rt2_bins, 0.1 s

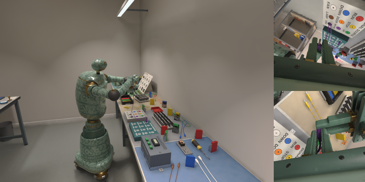R 454 -45 235, -2 65 -76, 19 75 63, 10. L 449 -22 222, -19 -75 -63, 94 5 -34, 11. Base. Camera 565 -1663 730, -3 96 -28, 100 3 -1

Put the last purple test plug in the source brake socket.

0 128 128 128 128 128 128 255 128 128 128 128 128 128 194 128 128 128
